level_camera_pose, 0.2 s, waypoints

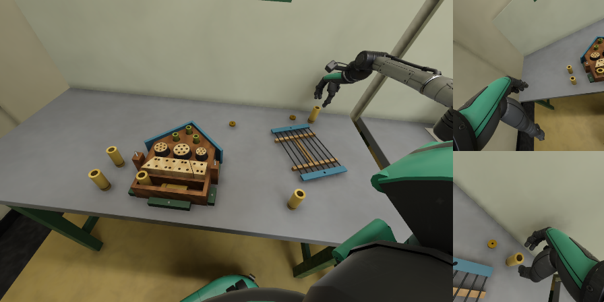R 406 390 649, 0 100 0, -7 0 100, 43, tips 15 18 124, 24 76 125, 7 76 125, -10 40 66, -22 39 60. L -464 108 89, 0 100 0, 32 0 -95, 96, tips 15 12 123, 21 -106 124, 4 -106 125, -13 -107 122, -28 -104 102. Base. Head -28 43. Camera 504, 3 74 67, 100 -4 0
R601598412500600500493500600043t500500500i500500500m500500500r500500500l500500500 L384527272500600500532500405096t500500500i500500500m500500500r500500500l500500500 B500500500 E500500

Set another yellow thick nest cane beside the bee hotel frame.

R601599412500600500493500600044
